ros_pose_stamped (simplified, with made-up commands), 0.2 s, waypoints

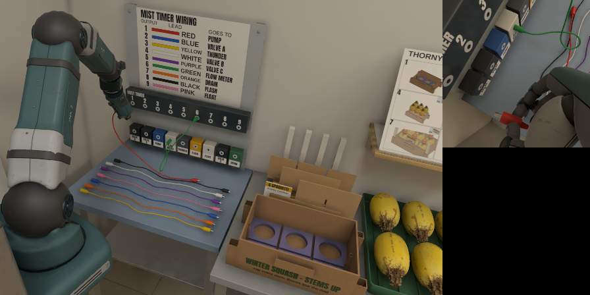R 599 364 220, 24 75 -62, 21 -66 -72, 2, tips 18 34 106, 19 57 108, 7 45 62. Camera -190 -500 779, 76 39 -52, 50 -86 9
pose: {position: {x: 0.5994, y: 0.3640, z: 0.2198}, orientation: {x: -0.898, y: -0.045, z: -0.155, w: 0.409}}
gripper: {position: 0.0016}
thumb: {thumb_x: 0.0181, thumb_y: 0.0344, thumb_z: 0.1058}
index: {index_x: 0.0189, index_y: 0.0570, index_z: 0.1077}
middle: {middle_x: 0.0067, middle_y: 0.0450, middle_z: 0.0625}

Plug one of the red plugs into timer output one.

pose: {position: {x: 0.6390, y: 0.3723, z: 0.2100}, orientation: {x: -0.899, y: -0.039, z: -0.153, w: 0.409}}
gripper: {position: 0.0000}
thumb: {thumb_x: 0.0188, thumb_y: 0.0435, thumb_z: 0.1013}
index: {index_x: 0.0208, index_y: 0.0481, index_z: 0.1027}
middle: {middle_x: 0.0067, middle_y: 0.0450, middle_z: 0.0619}
